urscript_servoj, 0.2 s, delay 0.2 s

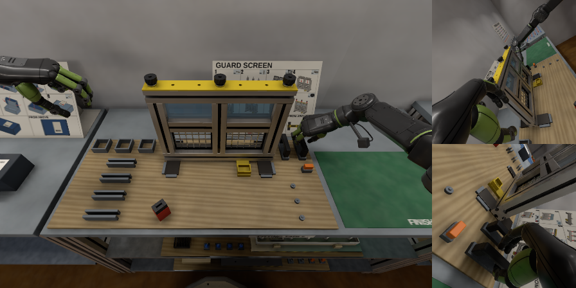R joints 72 43 -85 44 128 -64 -110, 603 -330 73, 29 0 -96, 1 100 0, 32, tips 15 23 125, 24 70 126, 6 70 125, -10 40 66, -22 39 60. L joints 112 76 -104 88 145 -68 -65, 466 322 342, 12 -32 -94, -32 88 -34, 43, tips 15 -18 125, 24 -76 125, 6 -75 125, -10 -41 66, -22 -39 60. Torso joints 460. Base. Head 0 49. Camera 102 1 626, 66 0 -75, 0 -100 0
servoj([1.2499, 0.7500, -1.4859, 0.7710, 2.2327, -1.1133, -1.9138]) # right
rq_move(170) # right
set_thumb([0.015, 0.023, 0.125]) # right
set_index([0.024, 0.070, 0.126]) # right
set_middle([0.006, 0.070, 0.125]) # right
set_ring([-0.010, 0.040, 0.066]) # right
set_little([-0.022, 0.039, 0.060]) # right
servoj([1.9579, 1.3216, -1.8152, 1.5372, 2.5287, -1.1914, -1.1334]) # left
rq_move(141) # left
set_thumb([0.015, -0.018, 0.125]) # left
set_index([0.024, -0.076, 0.125]) # left
set_middle([0.006, -0.075, 0.125]) # left
set_ring([-0.010, -0.041, 0.066]) # left
set_little([-0.022, -0.039, 0.060]) # left
set_torso([0.460])
set_base([0.000, 0.000, 0.0000])
set_head([-0.0005, 0.8493])

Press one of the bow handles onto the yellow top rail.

servoj([1.2385, 0.7436, -1.4811, 0.7616, 2.2322, -1.1082, -1.9234]) # right
rq_move(183) # right
set_thumb([0.015, 0.030, 0.125]) # right
set_index([0.024, 0.064, 0.126]) # right
set_middle([0.006, 0.065, 0.125]) # right
set_ring([-0.010, 0.041, 0.065]) # right
set_little([-0.021, 0.039, 0.059]) # right
rq_move(140) # left
set_ring([-0.010, -0.041, 0.065]) # left
set_little([-0.021, -0.039, 0.059]) # left
set_base([0.000, 0.000, -0.0006])
